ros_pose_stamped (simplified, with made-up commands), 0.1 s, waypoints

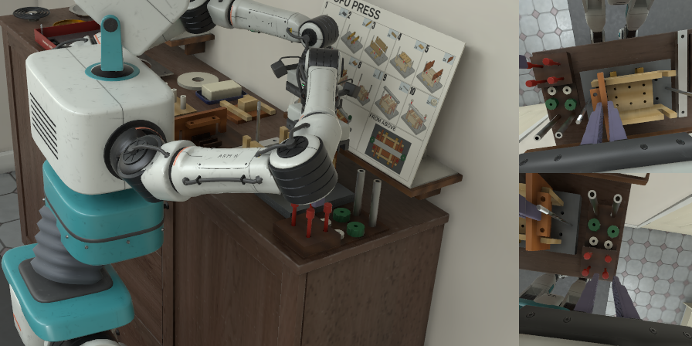R 361 -268 122, 0 0 -100, 9 -100 0, 30. L 461 -94 117, 0 1 -100, -10 99 1, 11. Base. Camera -438 -1458 913, 44 77 -46, 88 -48 5
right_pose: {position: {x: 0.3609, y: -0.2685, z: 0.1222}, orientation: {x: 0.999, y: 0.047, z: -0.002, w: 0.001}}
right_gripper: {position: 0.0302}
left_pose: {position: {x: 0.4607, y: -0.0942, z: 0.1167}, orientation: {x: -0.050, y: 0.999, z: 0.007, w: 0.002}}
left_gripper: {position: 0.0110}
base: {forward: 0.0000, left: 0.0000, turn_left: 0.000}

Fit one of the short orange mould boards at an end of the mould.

right_pose: {position: {x: 0.3609, y: -0.2685, z: 0.1221}, orientation: {x: 0.999, y: 0.046, z: 0.001, w: -0.002}}
left_pose: {position: {x: 0.4611, y: -0.0938, z: 0.0953}, orientation: {x: -0.046, y: 0.999, z: 0.007, w: 0.003}}
left_gripper: {position: 0.0003}
base: {forward: -0.0002, left: 0.0001, turn_left: 0.000}
